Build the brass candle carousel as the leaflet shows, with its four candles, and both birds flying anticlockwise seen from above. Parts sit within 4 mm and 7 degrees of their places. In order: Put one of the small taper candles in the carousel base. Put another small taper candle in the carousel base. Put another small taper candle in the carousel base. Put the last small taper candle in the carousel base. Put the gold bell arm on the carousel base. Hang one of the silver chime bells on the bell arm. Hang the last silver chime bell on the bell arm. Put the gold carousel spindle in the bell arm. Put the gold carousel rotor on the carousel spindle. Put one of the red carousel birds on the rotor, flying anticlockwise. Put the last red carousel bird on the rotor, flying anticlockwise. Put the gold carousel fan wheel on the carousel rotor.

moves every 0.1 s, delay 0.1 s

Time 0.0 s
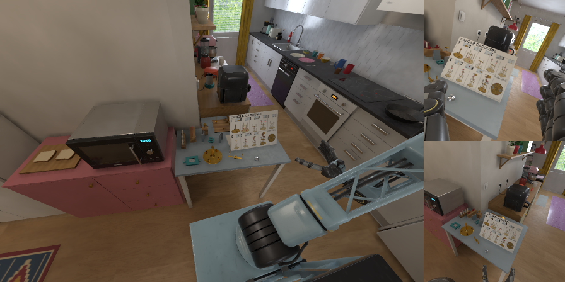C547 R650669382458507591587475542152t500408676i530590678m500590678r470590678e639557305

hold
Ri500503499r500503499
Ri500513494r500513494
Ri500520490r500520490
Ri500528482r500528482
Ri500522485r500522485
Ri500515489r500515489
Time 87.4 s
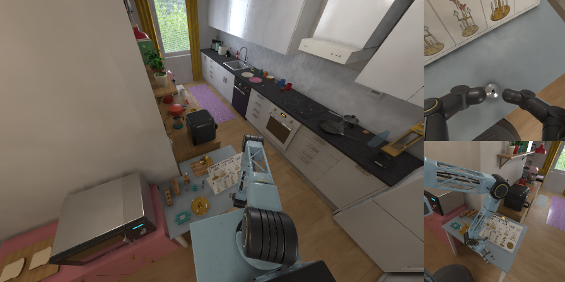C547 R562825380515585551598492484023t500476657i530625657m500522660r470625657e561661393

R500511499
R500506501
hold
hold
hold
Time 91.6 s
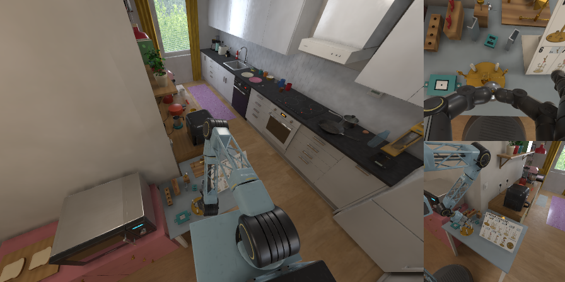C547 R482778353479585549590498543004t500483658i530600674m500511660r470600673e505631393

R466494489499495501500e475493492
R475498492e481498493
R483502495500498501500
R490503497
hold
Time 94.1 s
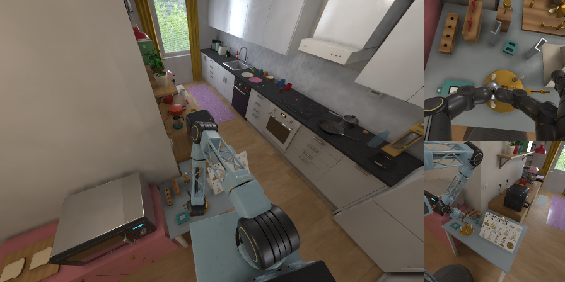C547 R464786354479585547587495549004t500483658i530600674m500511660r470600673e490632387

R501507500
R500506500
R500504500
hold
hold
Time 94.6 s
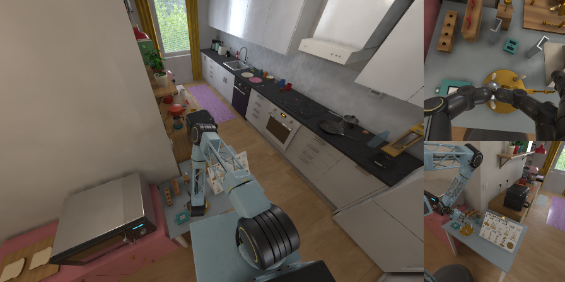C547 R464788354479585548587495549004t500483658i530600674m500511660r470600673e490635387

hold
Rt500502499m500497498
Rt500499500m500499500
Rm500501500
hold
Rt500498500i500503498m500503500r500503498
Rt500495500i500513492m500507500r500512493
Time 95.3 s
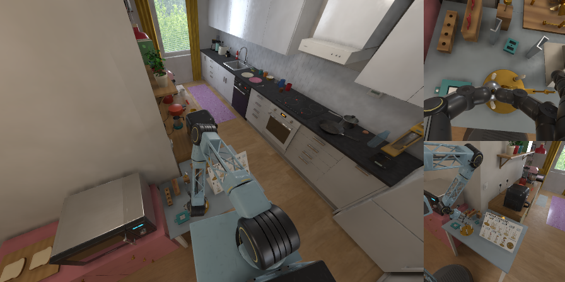C547 R464788354479585547587495549005t500483658i530600674m500511660r470600673e490635387

Rt500492500i500516490m500510500r500518489
Rt500490501i500514491m500511500
Rt500491501i500511493m500510500r500510493
Rt500495500i500508494r500508494
Rt500498499i500507495r500507495
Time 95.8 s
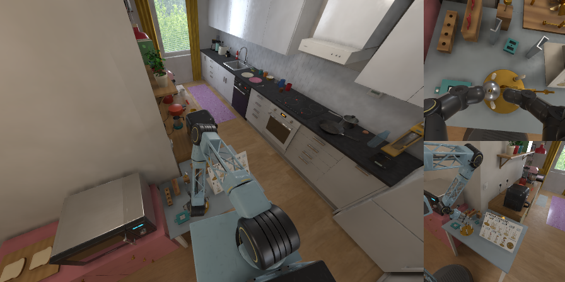C547 R464788354479585548587495549029t500472659i530620661m500524660r470618662e490635387

Ri500503497r500505496
Ri500505496
hold
hold
hold
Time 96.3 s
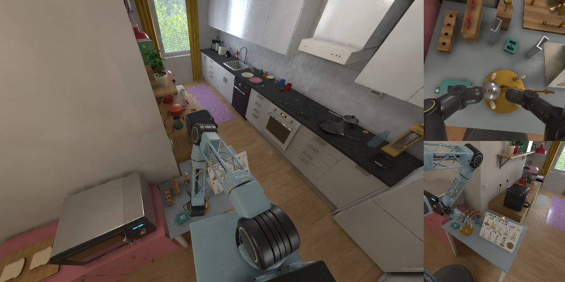C547 R464788354479585548587495549032t500471658i530624658m500527661r470624657e490635387

hold
R500499500
R500498500
R500496500
R501494499
R501491499
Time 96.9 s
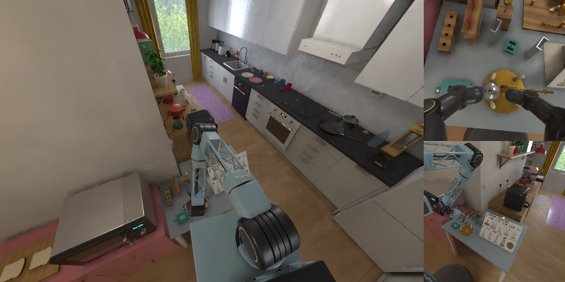C547 R464787354479585548587495549032t500471658i530625657m500527661r470624657e490634387

R500492500
hold
hold
hold
R500499500
Re499498500
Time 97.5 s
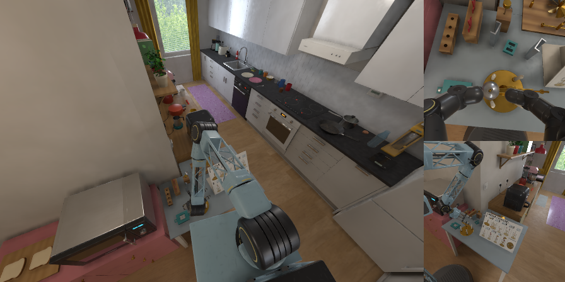C547 R464785354479585547587495549032t500471658i530625657m500527661r470624657e490632387

Re499499500
Re500499500
Re502500501
R500499500e502500500
Re502499500
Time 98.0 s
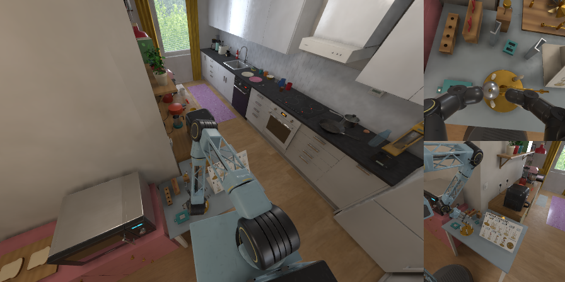C547 R464780354479585547587495549032t500471658i530625657m500527661r470624657e490627387

Re502499500
Re502499499
Re503500499
Re503499498
Re502499498
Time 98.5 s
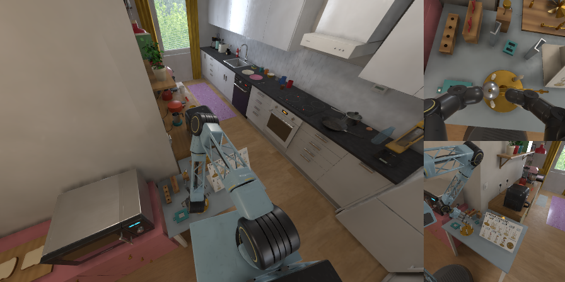C547 R464770354479585547587495549032t500471658i530625657m500527661r470624657e492616387

R500500500e502499498
Re502499498
Re502500498
R500500500
R500501500
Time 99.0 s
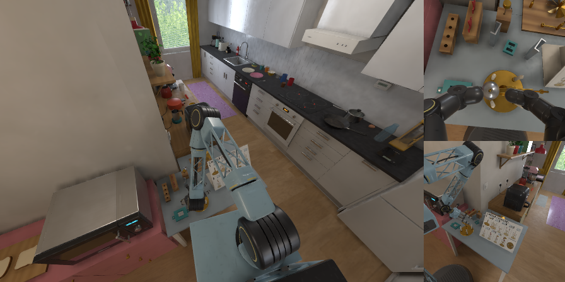C547 R464760354479585548587495549032t500471658i530625657m500527661r470624657e493607386

hold
hold
hold
R499495503500499500500t500501500m500499500
R498492508500497500500
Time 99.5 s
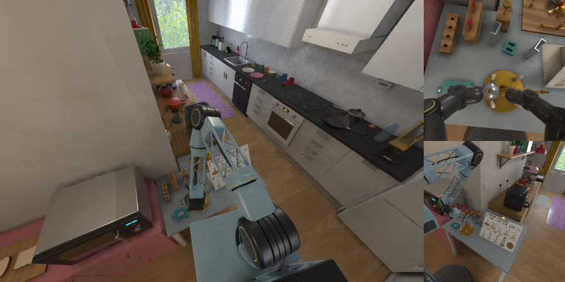C547 R464760354479585547587495549032t500471658i530625657m500527661r470624657e493606386

R494493518499493500500t500502499i500498502m500496498r500498502
R491497529499490499500t500501500i500499500m500498500r500501500
R488501538499486499500m500499500
R486504543499483499500t500502499i500498501m500497499r500499501
R486506543498481499500t500501500i500503497m500499500r500499500
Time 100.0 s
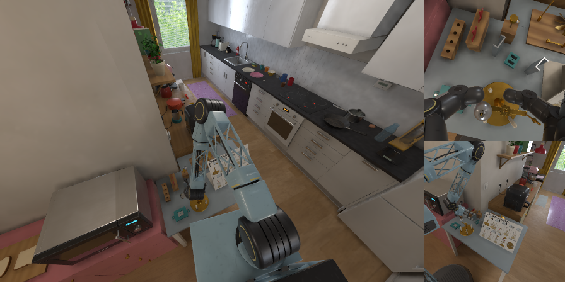C547 R460759367472586543578494563028t500473658i530620661m500524660r470625657e498597386

R487506543498480499500t500500501r500500499
R487506541498480498500t500502500i500504496m500497499r500499500
R488506539499480498500t500501500i500505495m500500501r500504497
R488505537499480498500m500499500
R489506536499480499500t500501500m500501501
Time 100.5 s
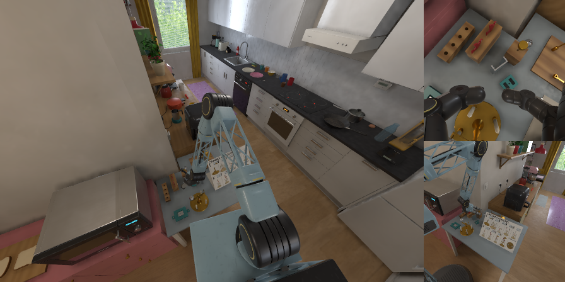C547 R453762387463588529552493585024t500474658i530619662m500522660r470620662e506591387

R489505537499480499500r500505496
R489505536499480498500
R488505535500480498500r500502498
R487505534500480498500
R489506535500480499500
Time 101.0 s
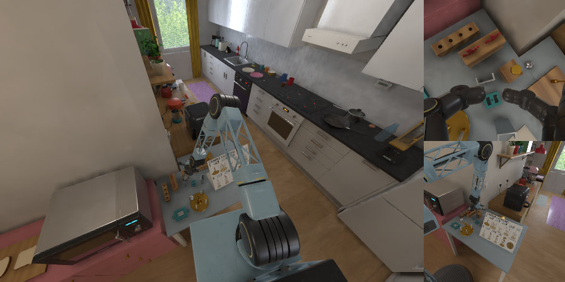C547 R447765405458590514518493598024t500475658i530619662m500522660r470625657e515594390

R488505536500480499500
R489505536500480499500
R487505536500481498500
R487506537500481498500
R486507538501481499500
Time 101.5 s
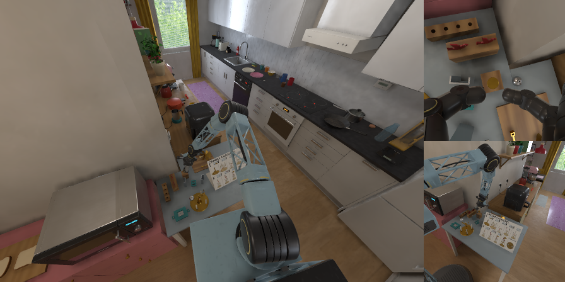C547 R440768423459591499483493598024t500475658i530619662m500522660r470625657e526607395

R488511538501481499500
R487517536501481499500
R488525532502481499500
R490532526502482499500e486560497
R494534518502485499500
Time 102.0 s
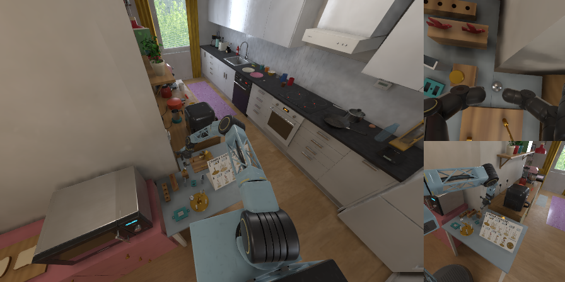C547 R434776440463592487450493586024t500475658i530619662m500522660r470625657e528632397

R497533510502489499500
R498525505502493500500
R498518501501495500500
R500508501
hold
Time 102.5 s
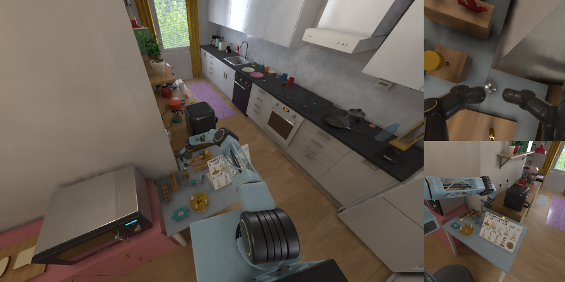C547 R433789444467593482437492577024t500475658i530619662m500522660r470625657e521652394

Ri500506494
hold
Ri500506495
R500504500t500501500i500503497
R501510500i500503497
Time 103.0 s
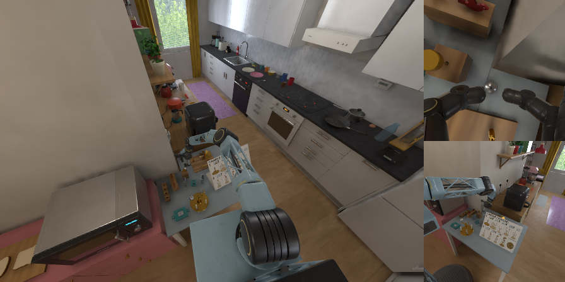C547 R433789444467593482437492577024t500475658i530621660m500522660r470625657e521652394

R502519500i500503497
R502526501
R502529500
R501525500
R501518500
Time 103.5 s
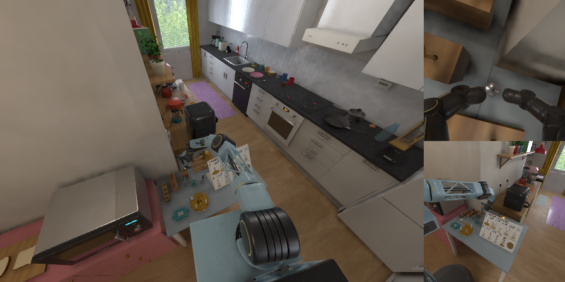C547 R434800445467593482437492577023t500476658i530624657m500522660r470625657e518662391

R500512500
R500507500
hold
hold
hold
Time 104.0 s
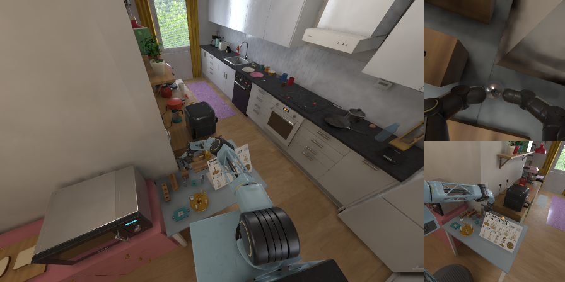C547 R434804445467593482437492577023t500476658i530625657m500522660r470625657e516668389

hold
Rt500501500m500498500
Rt500505500m500495500
Rm500495500
Rm500495500
Rt500503500m500495500
Rt500503500m500495500
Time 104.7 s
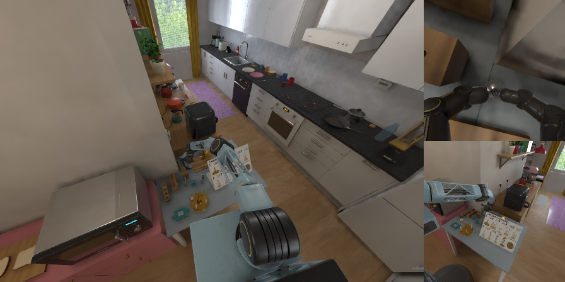C547 R434804445467593482437492577015t500480658i530625657m500517660r470625657e516668389

Rt500503500m500495500
Rt500504500m500495500
Rt500504500m500495500
Rt500505500m500495500
Rt500500499i500499501m500498499r500499501
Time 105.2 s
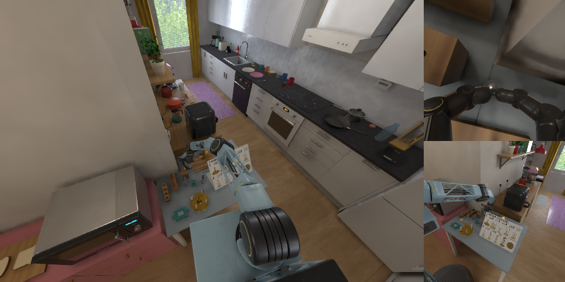C547 R434804445467593482437492577005t500483658i530625657m500511661r470625657e516668389

Rt500502497i500494505m500495496r500494505
R500500500i500493506r500493506
R500494500t500504498i500492506m500494497r500493506
R500486500i500492506r500492506
R500475500t500503499i500492506m500496498r500492506
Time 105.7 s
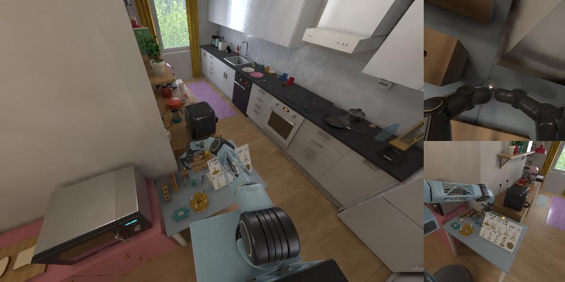C547 R434804445467593482437492577004t500483658i530618662m500510660r470619662e516667390

R500468500500501500500i500492505m500496498e512470511
R500458499500507500500r500495503e519455513
R501454496499513500500i500498501r500498501
R502453491499517500500
R503458486499519500500
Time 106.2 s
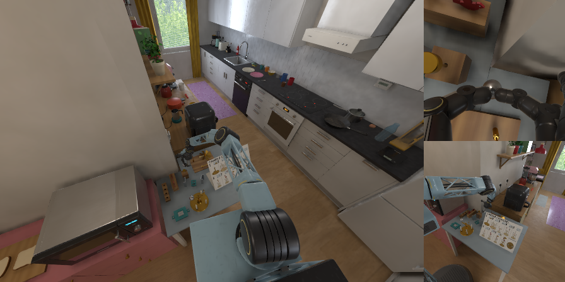C547 R434787444465593486444492583004t500483658i530608669m500510660r470609668e523648395

R503464480499520500500
R504469475499519500500i500499501m500495498r500498501
R505476471498519500500t500504498i500497502m500494497r500496502
R506482468498519500500i500495503r500494503
R507488467499519500500i500494503r500494503
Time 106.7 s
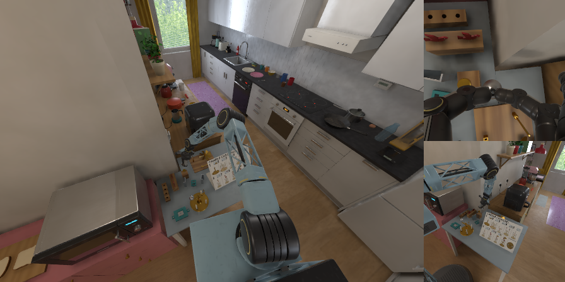C547 R435769434462593498476493597004t500483658i530608669m500510661r470608669e524617396

R507491467499519499500i500495503r500495503
R507493467499519499500i500496502
R508493468499519500500
R509494469499520500500
R510494470499520500500
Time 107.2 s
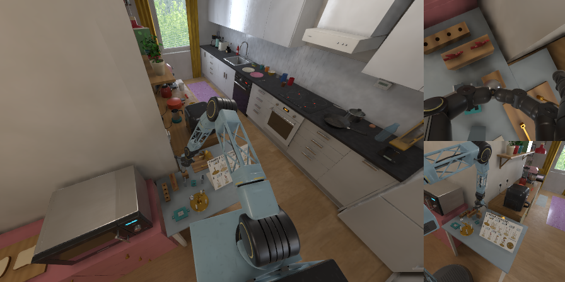C547 R440765418463593509510494599004t500483658i530601673m500510661r470602673e510597390

R509494470499519499500i500499501r500499501
R510494471499519499500
R511494472500519500500
R513494473500520500500e470485480
R514494473500520500500
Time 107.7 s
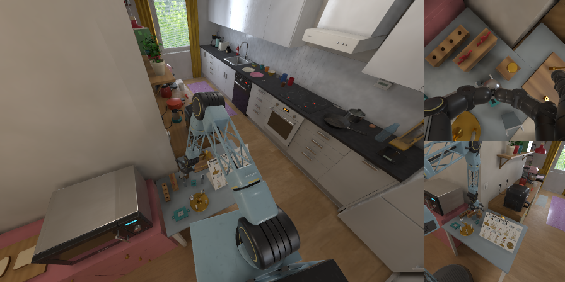C547 R445762403468593520544496590004t500483658i530600674m500510661r470601674e495586381

R513494473499519500500
R515495474499519500500
R516494475499520500500
R517494474500520499500
R518494474500519499500
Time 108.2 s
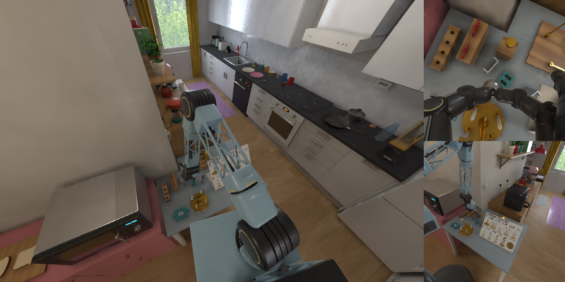C547 R453758390476593529572497569004t500483658i530600674m500510661r470600674e486580373

R519494475500519500500
R522494476500520500500
R523493476500520500500
R524493474499519500500
R527493474499519500500e500497498
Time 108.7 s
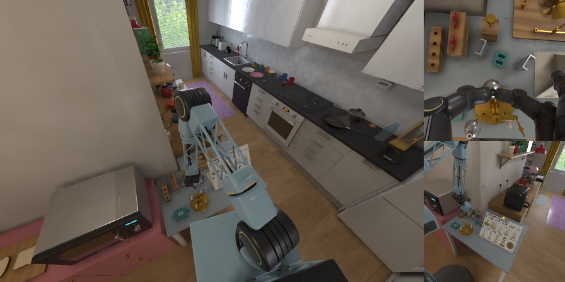C547 R463755378487593535591497540004t500483658i530600674m500510661r470600674e482577369

R530494475500520500500e500498499
R530494475500519501500e502500501
R529495475500517500500e505502504
R527496479500514500500e506504506
R524499483500511500500e505507506
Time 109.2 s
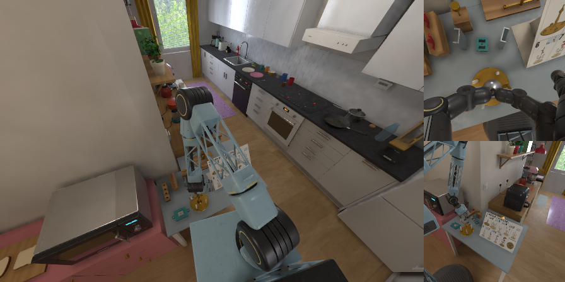C547 R478752365498593537600499508004t500483658i530600674m500510661r470600674e484576370

R517503488500508500500
R510505492500505500500t500503499
Rt500502499i500504498m500496497r500503498
R501501499i500507496r500506496
Ri500508496m500496498r500507496
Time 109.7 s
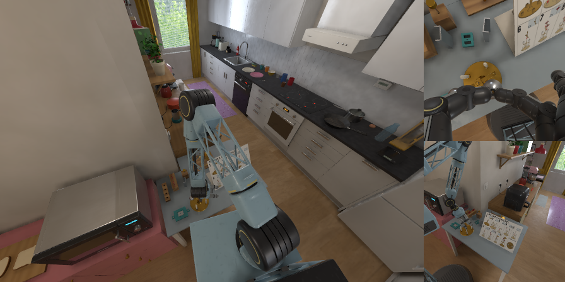C547 R486752360502593537600499496004t500483659i530601674m500510660r470601674e486580373

Ri500506496r500506496
hold
R500500502500500499500
R500501505i500502499r500502499
R500501508500500499500
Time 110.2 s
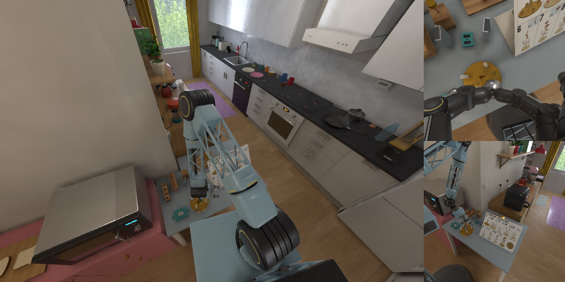C547 R485753360503593537600499496004t500483659i530608669m500510660r470608669e485580373

R500501509500500498500
R500501509
R499501508500500498500
R500502509
R500503509500500498500
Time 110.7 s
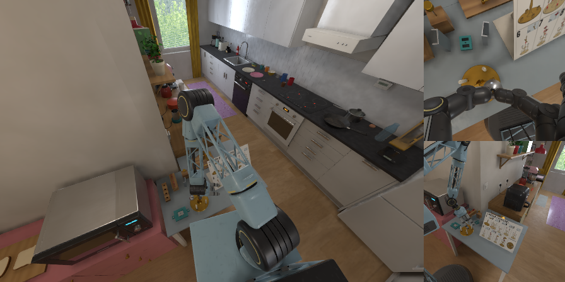C547 R486753364505593537600496496004t500483659i530610668m500510660r470610668e484579372

R500505507
R500506503
R501506501
R501506500
R501507500
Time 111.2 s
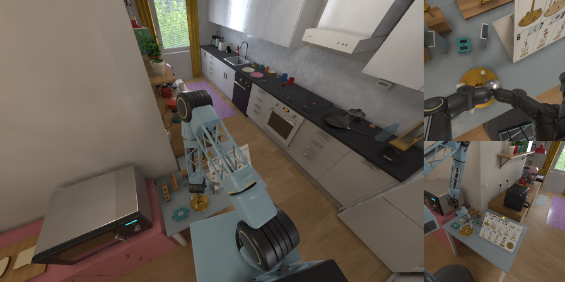C547 R486756367507592537600494496004t500483659i530610668m500510660r470610668e483581372

R500507500
R500506500
R500506500
R501506500
R500507500
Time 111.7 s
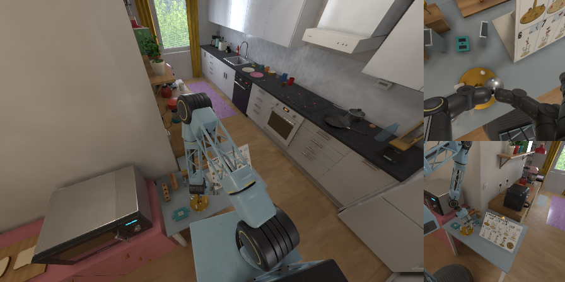C547 R486759367507592537600494496004t500483659i530610668m500510660r470610668e483584373

R500508500
R499509500t500503499
R499508500i500498501m500494497r500498501
Ri500497502m500494497r500496502
Rt500502499m500495497r500497502
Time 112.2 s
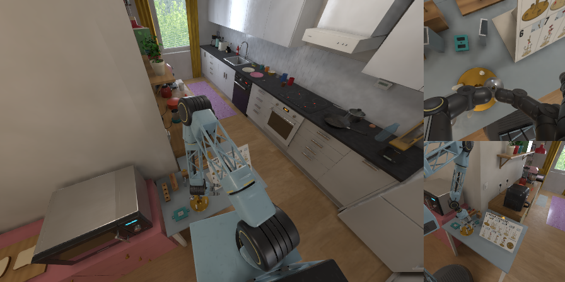C547 R486762367507592537600494496004t500484658i530610668m500511661r470610668e483588375

Ri500499500r500501500
Ri500501499
Rm500496498
R500501500t500501500i500501500m500499500r500499500
R500502500t500499500i500500501m500501500r500498501
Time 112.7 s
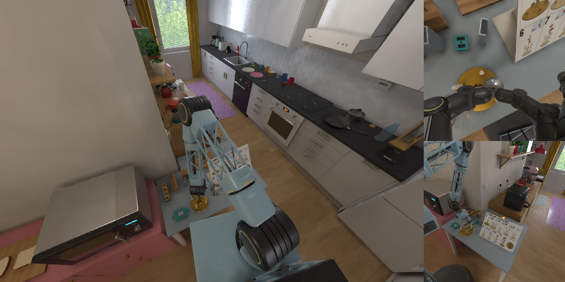C547 R486763367507592537600494496004t500484658i530608669m500511660r470609669e483588375

Ri500499501
Rt500498500m500502500
Rt500498500i500500499m500502500r500501499
Rt500496500i500501499m500504500
Rt500493500i500508495m500508500r500508495
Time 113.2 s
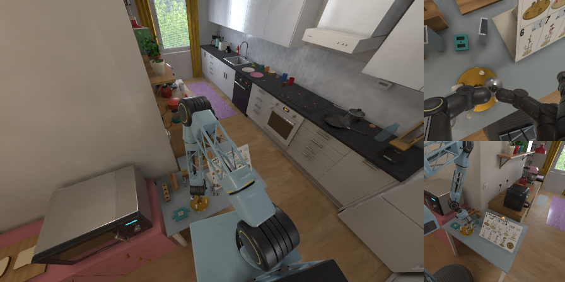C547 R486763367507592537600494496007t500482658i530608670m500512661r470607670e482589375

Rt500491500i500512492m500510499r500511492
Rt500489501i500512491m500511500r500512492
Rt500493500r500509493
Rt500497500i500505496r500506495
Ri500505496m500502500r500503497
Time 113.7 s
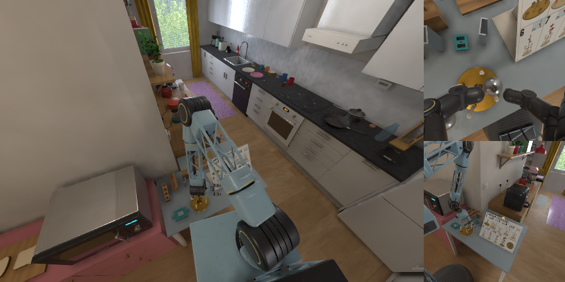C547 R486763367507592537600494496030t500472658i530620661m500525660r470622660e482589375

R500499500r500505496
R500494500
R499487500i500502498
R491485506r500501499
R480486513500498500500
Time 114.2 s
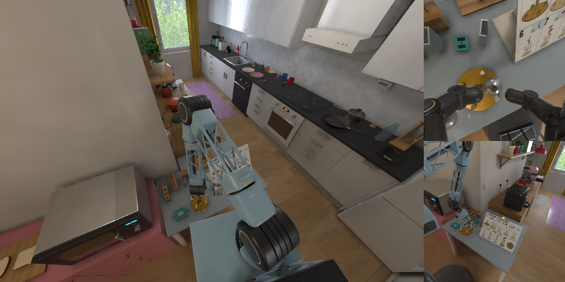C547 R486761367507592537600494496032t500471658i530623659m500527661r470625657e483586374

R472491519500497500500
R471494519500497500500
R480498513
R491499506
hold
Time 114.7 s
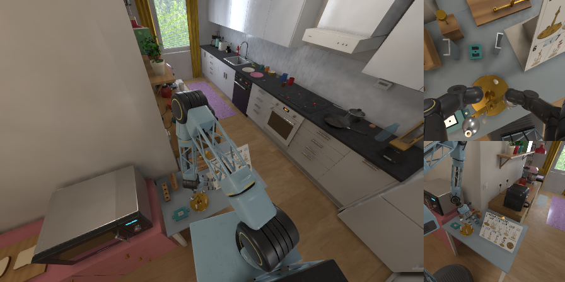C547 R474757374506592538600494499032t500471658i530623659m500527661r470625657e479579368

hold
hold
Rt500498502m500502502
Rt500487512m500514511
Rt500467520m500537519
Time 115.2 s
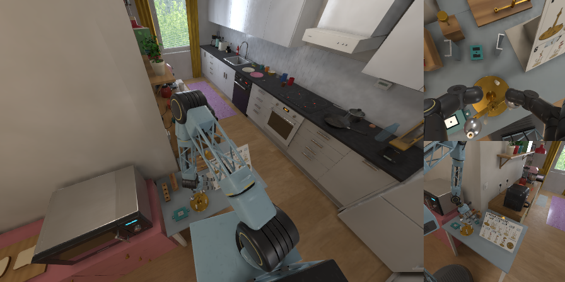C547 R474757375505592538600494499034t500470659i530623659m500528662r470625657e478579368

Rt500448517m500554516
Rt500454508m500548506
Rt500470500
Rt500482496m500512497
hold
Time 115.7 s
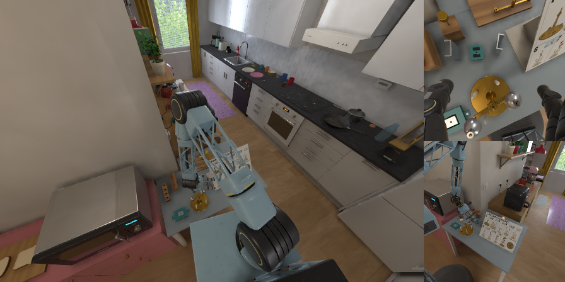C547 R474757375505592538600494499150t500415678i530623659m500588679r470625657e478579368

hold
Rm500501500
R499498502t500502500i500502498m500496500
R496495506500499500500t500506500m500492500
R491494512t500509500m500490500e494491491
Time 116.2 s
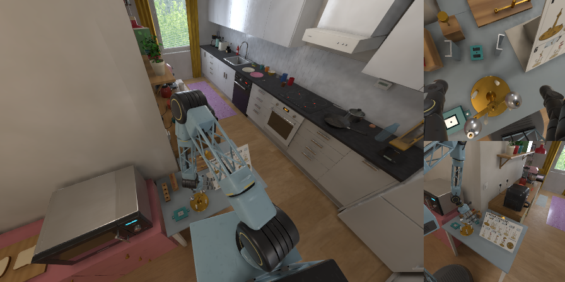C547 R474756375505592538600494499152t500410676i530622659m500588678r470625657e478579368

R486495520500498500500t500510500m500490500e492492490
R480497529500497500500t500510500m500490500e492495491
R474500537500495500500t500508500m500489500e490499492
R472502544501494500500t500507500m500489500e488503493
R471503547501493500500t500506499m500489500e488506495
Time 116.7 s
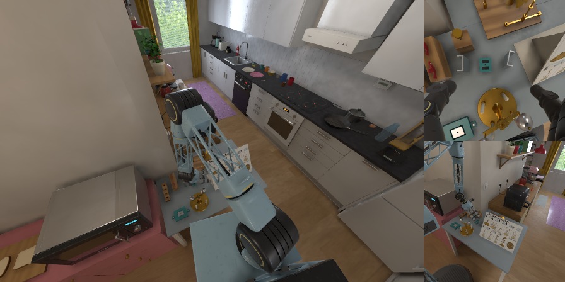C547 R464755389503592538600494505125t500423676i530622660m500571678r470625657e475576364

R473503550501493500500t500506499m500489500e490509497
R477503552501492500500t500507499m500489500
R482503554501492500500t500508500m500488500
R486503555501491500500t500509500m500488500
R490503556501491500500t500509500m500488500
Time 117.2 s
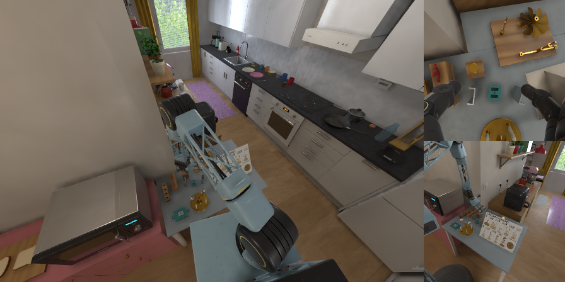C547 R452756415499592539598494518098t500433676i530622660m500554678r470625657e469580362

R495504557501492501500t500509500m500488500
R500503557501492501500t500509500m500488500
R504504557501492501500t500510500m500488500
R507505556501493500500t500510500m500488500
R508510552501494500500t500510500m500488500
